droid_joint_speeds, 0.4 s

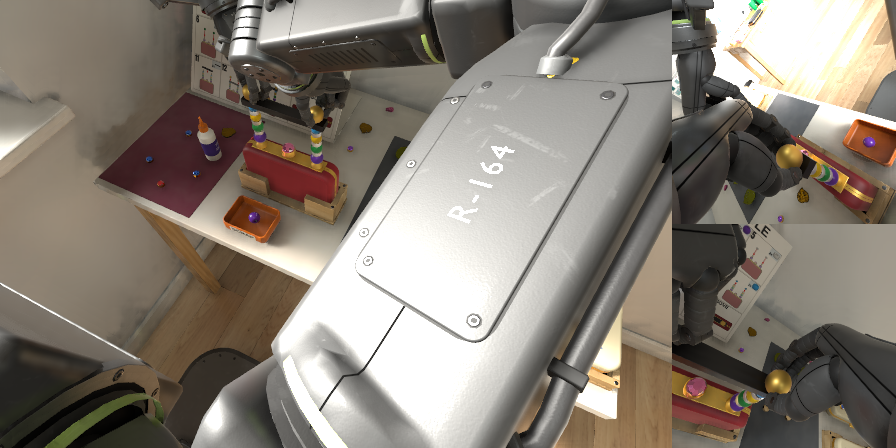R joints 111 17 -120 107 64 -70 109, 529 -31 256, 1 1 -100, 98 -21 0, 17, tips 12 23 104, 20 53 105, 5 53 104, -9 35 47, -18 35 43. L joints 91 32 -99 76 130 -72 -80, 530 91 255, 0 -1 -100, 41 91 0, 16, tips 12 -25 104, 20 -55 105, 4 -53 105, -8 -35 48, -18 -35 43. Torso joints 787. Base. Camera 149 -219 644, 47 17 -87, 41 -91 4

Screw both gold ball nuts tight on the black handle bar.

[0.01, 0.16, -0.02, 0.09, -0.12, 0.33, -0.45, 0.76, -0.012, -0.041, 0.012, 0.006, 0.026, 0.008, 0.000, 0.009, 0.003, 0.000, 0.000, 0.000, 0.000, 0.000, 0.000, 0.06, 0.15, -0.07, 0.27, -0.11, 0.38, 0.52, 0.77, -0.004, 0.038, 0.011, 0.003, -0.026, 0.008, -0.002, -0.025, 0.010, 0.000, 0.000, 0.000, 0.000, 0.000, 0.000, 0.001, 0.000, 0.000, 0.000]
